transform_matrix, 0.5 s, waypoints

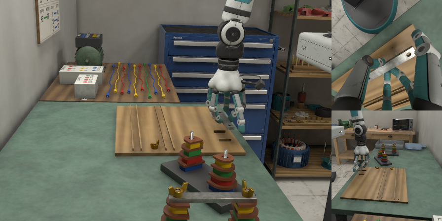R 387 -39 72, -1 0 -100, 100 1 -1, 18, tips 0 -18 146, 89 -29 145, 9 14 145, -9 14 146, -91 -30 145. Base. Camera 671 1071 451, -9 -95 -31, -100 9 4
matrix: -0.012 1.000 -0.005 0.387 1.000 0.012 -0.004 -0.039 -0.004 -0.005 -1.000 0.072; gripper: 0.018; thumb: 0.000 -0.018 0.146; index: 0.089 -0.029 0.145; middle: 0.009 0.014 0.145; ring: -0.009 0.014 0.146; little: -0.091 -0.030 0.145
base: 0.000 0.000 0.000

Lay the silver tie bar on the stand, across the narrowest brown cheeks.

matrix: -0.021 1.000 -0.004 0.389 1.000 0.021 0.003 -0.038 0.003 -0.004 -1.000 0.085; gripper: 0.003; thumb: 0.000 -0.002 0.137; index: 0.090 -0.030 0.145; middle: 0.008 0.002 0.140; ring: -0.006 0.002 0.140; little: -0.089 -0.029 0.145
